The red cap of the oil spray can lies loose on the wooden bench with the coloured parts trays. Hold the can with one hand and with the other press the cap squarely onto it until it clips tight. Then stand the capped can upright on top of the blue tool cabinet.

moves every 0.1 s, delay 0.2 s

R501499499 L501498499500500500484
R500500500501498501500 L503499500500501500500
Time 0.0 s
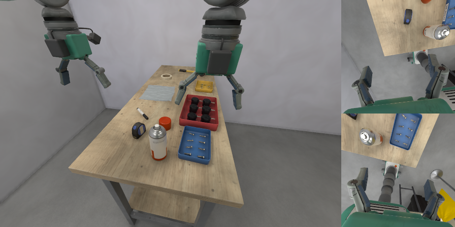C535 R524540316500600500599500485116e583464259 L438539342500600500599500485116e379482281

R499503501504496502500 L505501501500502500500
R498508504507492504500 L511503505500504500500
R496511507509488506500 L517506509500506500500
R495514508510486507500 L524509514500509500500
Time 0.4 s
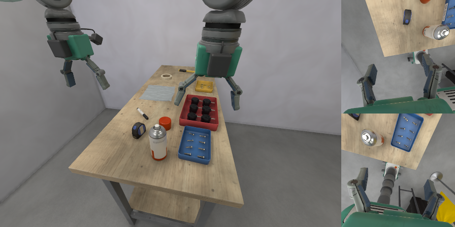C535 R523542317498600504599502489116e584464259 L440539343500600500598500483100e380482282

R495515508511486507500 L528511518501511500500
R495514507511486507500 L531512520501512500500
R495514506511486507500 L532513520500513500500
R495514506511486507500 L532513520500513500500e528511527
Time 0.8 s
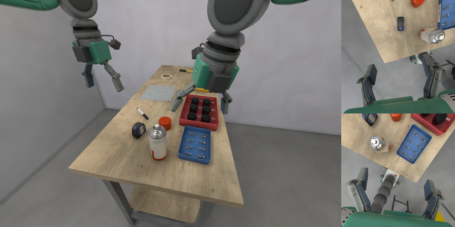C535 R520548321487598517599512510116e588465260 L450544350500600500595500469100e388482289

R494514507512486507500 L532514520501513500500e527513526
R494514506511486507500 L531514520501513500500
R494513504511486507500e512511510 L531514519501512499500
R495513504511486507500e511512510 L531515519501511499500
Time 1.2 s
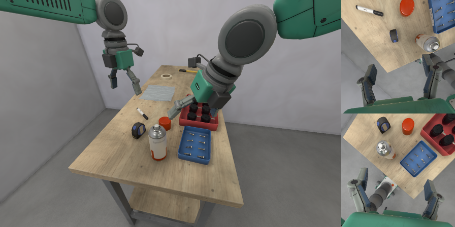C535 R517555324472592528593518533116e593468262 L463551359499600500587500451100e400485300

R495514504511486507500e509511511 L531516519501512500500
R495514504511486507500e507511511 L529518519501513500500
R496513503511486507500e506510511 L528520518500513500500
R495513502511486507500e504510511 L526523517500513499500
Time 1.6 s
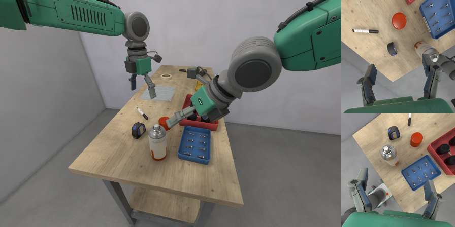C535 R514561327457583534581520555116e597471265 L476558368500600500577500436100e413491309

R495513502511486507500e500509511 L524524515501513499500
R495514501511486506500 L521527513501514500500
R495514501512487506500e489506511 L518528511501514500500
R495514500511487507500e485506512 L515529509501514500500
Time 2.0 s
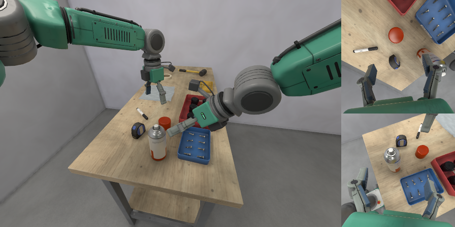C535 R512568328440571536564516575116e597475270 L488570376500600499561500420100e428502317

R494514500511486507500e491512516 L511531506501514499500
R494514500511486507500e501520521 L508529504501512499500
R494515500511486507500e507526523 L506527503500510500500
R496513500509488506500 L504519502500507500500
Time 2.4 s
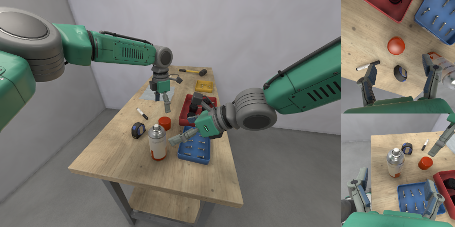C535 R510574329428560534548509587116e592476273 L492582379500600500545500411100e432510320

R497509499507491504500 L502512501501505500500
R498504498505495503500 L501505499
R498501498502498501500
R499499498 L500498498500500500500
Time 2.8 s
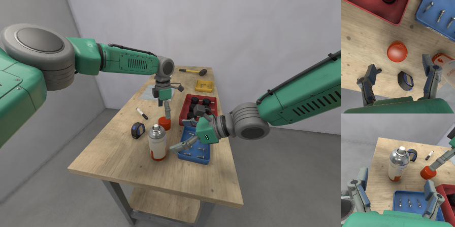C535 R508579329418551528533501594116e594485280 L494590381500600500536500407100e435515321

hold
hold
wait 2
R499498498 L499497497
R499498497
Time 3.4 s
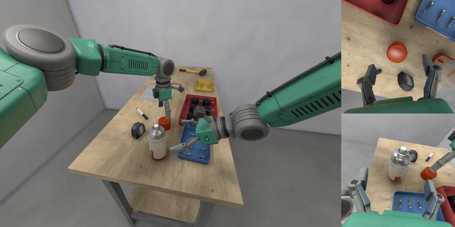C535 R508580329418550528532500595116e595486281 L494590381500600500536500407100e435516322

hold
R500498498
L500498499
R499499499500500500484 L500499499500500500492
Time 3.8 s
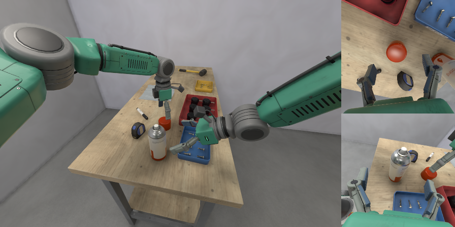C535 R508579329418550528532500595116e595486281 L494590380500600500536500407100e435515322

R496501500 L500501498
R492504501 L500506499
R484509504 L500513500
R477513507 L499520500
R474516509 L499524500
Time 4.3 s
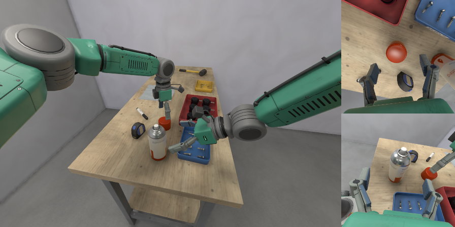C535 R506580330418550528532500595101e593487282 L494591380500600500536500407092e435516322

R473516509 L499526501
R474516508 L500525501e505522504
R475515508 L500523500
R481511506 L499516500
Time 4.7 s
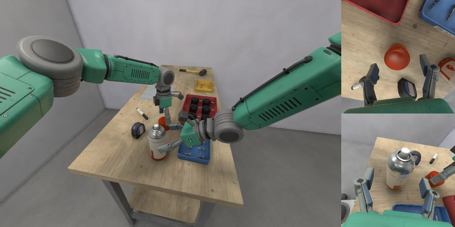C535 R496587334418550527532500595100e584493288 L494602381500600500536500407092e437521323

R488506503 L499510499
R495502500 L500504499
hold
hold
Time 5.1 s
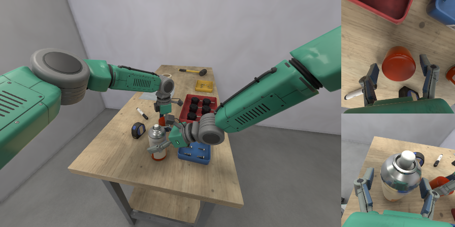C535 R488593337418550527532500595100e576498292 L494610381500600500536500407092e437527324

R501498499500500500460 L501497498500500500470
R500498499500500500460
R500499498500500500460
hold
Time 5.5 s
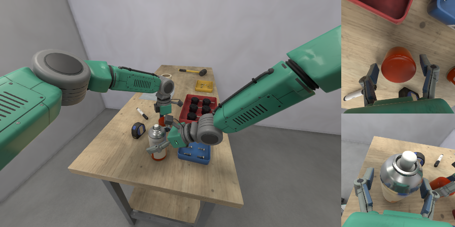C535 R487593337418550528532500595100e576499292 L494610382500600500536500407092e438527324

hold
R501498498501500501460
R501498498501500500477 L500499499500500500495
R500498499500500500500
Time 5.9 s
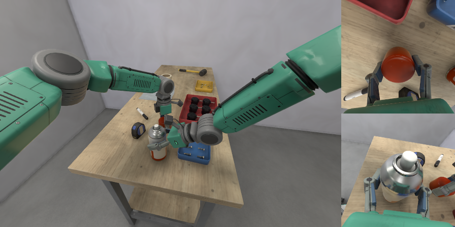C535 R487593337418550528532500595066e575499293 L494610381500600500536500407064e438527324

hold
L500499498500500500507
hold
R501498498
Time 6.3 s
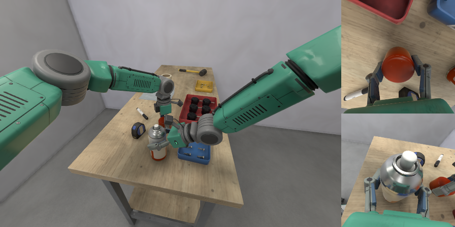C535 R487593337418550528532500595066e575499293 L494610382500600500536500407063e437527324

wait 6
R502498498
hold
hold
hold
L501493497500501500500
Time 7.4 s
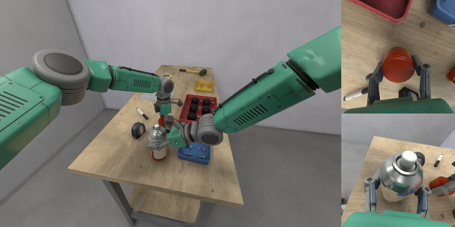C535 R487593337418550528532500595066e576499293 L494610382500600500536500407063e437527324

L500485496500502500500
L500472493501504500500
L500462490500506500500
L500453489500508500500e492478495
L500450488500509500500e491478494
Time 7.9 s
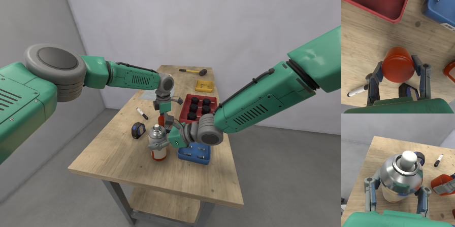C535 R488593337418550528532500595066e576499292 L494605380500600500533500406063e436523323

L499449487500509500500e492477493
L499449485499509501500e494478492
L498451481499510501500
L498454475500511500500
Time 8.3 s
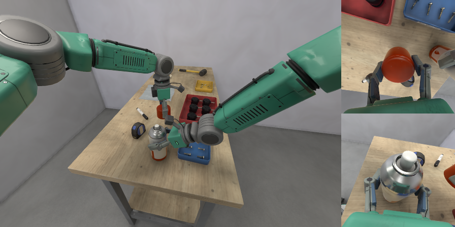C535 R488593337418550528532500595066e576499293 L494584376501600501521500402063e431511320

L498462466500511500500
L496470458500511500500e480480488
L495481452499511500500e478485489
L495490449499510500500e479488490
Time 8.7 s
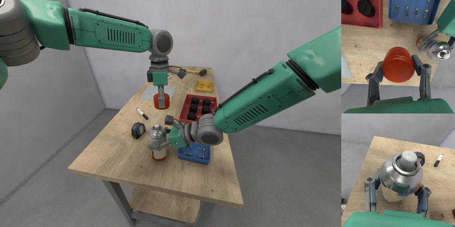C535 R488593337418550528532500595066e576499293 L492566366501600501506501400063e424499315

L496498451499509501500e482491492
L497501457499508501500
L498502469499505500500
L499501480499503500500
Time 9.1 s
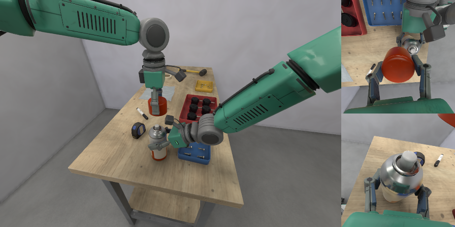C535 R488593337418550528532500595066e576499293 L490561346500600501490501400063e414492309

L500500490
hold
hold
L501499499
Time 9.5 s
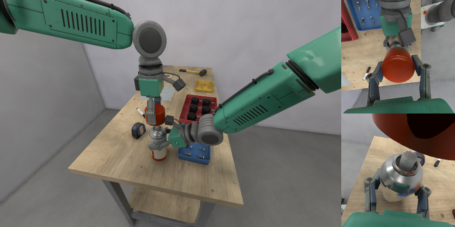C535 R488593337418550528532500595066e576499293 L489562336500600500485500401063e411490308

hold
hold
L502499499
hold
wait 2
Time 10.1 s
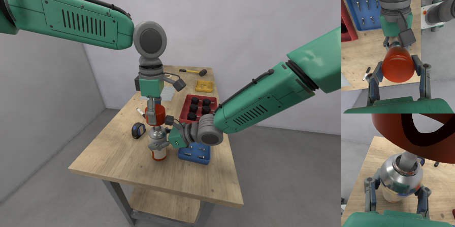C535 R488593337418550528532500595066e576499293 L489562337500600499485499401063e412490308

L502505498
L502512498
L502521498
L503526498501500500490e503514509
L502522498
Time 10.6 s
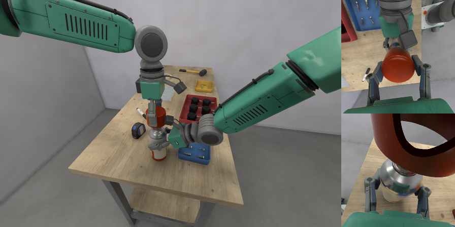C535 R488593337418550528532500595066e576499293 L490565337500600500485500401063e412491309

L502515498
L501510498
L501509498
L501508499
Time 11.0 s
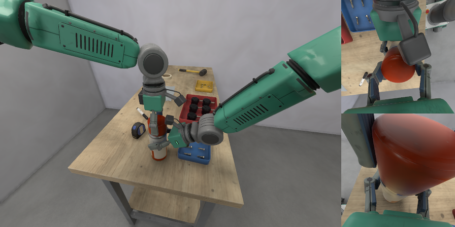C535 R488593337418550528532500595066e576499293 L490574336500600500485500401064e413495311

R500498499 L502510499
L502513498
L502516498
L502517498
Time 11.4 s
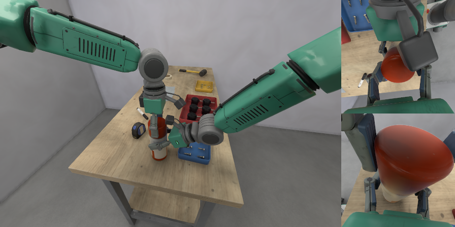C535 R488593338418550528532500595066e577499293 L490576337500600500485500401065e414495312

hold
hold
L502512498
L502507498
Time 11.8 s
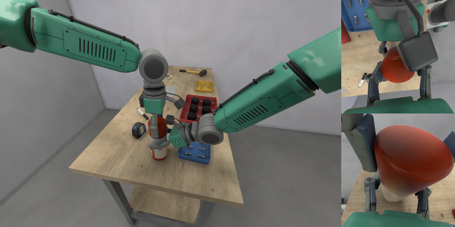C535 R488593338418550528532500595066e577499294 L490576337500600500485501401065e414495312

L502502498
L502498498
L502497498
hold
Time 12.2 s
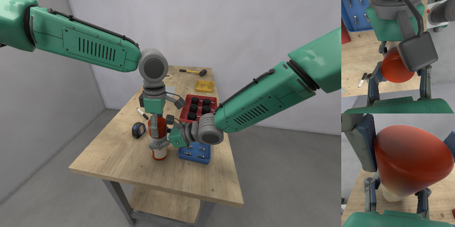C535 R488593338418550528532500595066e577499293 L490576337500600500485500401065e414495312

hold
L502499497
L502501498500500499535
L502502498
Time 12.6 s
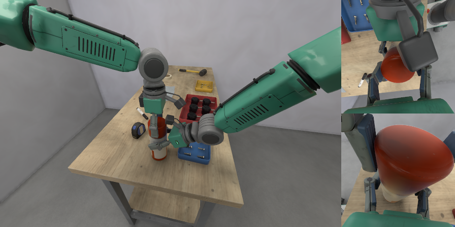C535 R488593337418550528532501595066e576499293 L490576337500600500485500401065e414495311

hold
hold
hold
hold
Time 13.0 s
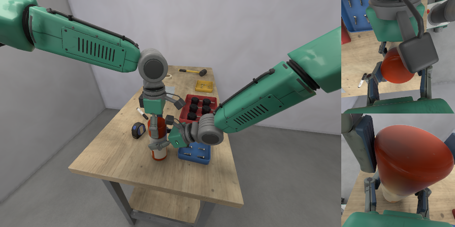C535 R488593337418550528532500595066e576499293 L490577336500600500485500401076e414495311

L500497498
L500491499e499503502
L501483499
L500470498
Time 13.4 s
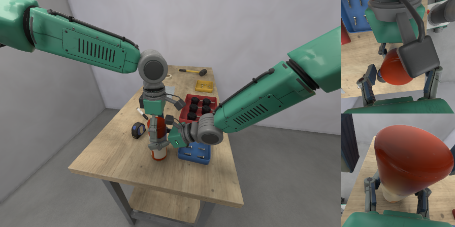C535 R488593337418550527532500595066e576499293 L490577336501600500485500401101e414495311

L498458497
L489455496500496501500e488486487
L479459494500490501500e480488485
L467467491500485500500
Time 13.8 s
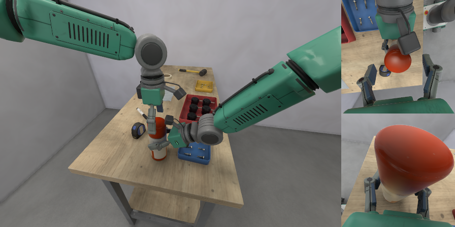C535 R487593337418550528532500595066e576499293 L489563336501600500486501401101e410489307

R501497498 L459472489500482500500
R501491498 L455475488500481500500
R501482498 L456475487499480501500e463497476
R502467498 L456476487499480501500e465500477
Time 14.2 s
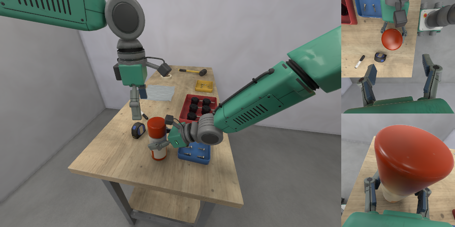C535 R488593337418550528532500595066e576499293 L477551333501600501505501400101e399485299

R506455496 L457475488500481501500e466501475
R519453493500502500500 L458476488500481501500
R533460490501503500500 L462478489500483501500
R545471488501504501500 L473484492500487501500
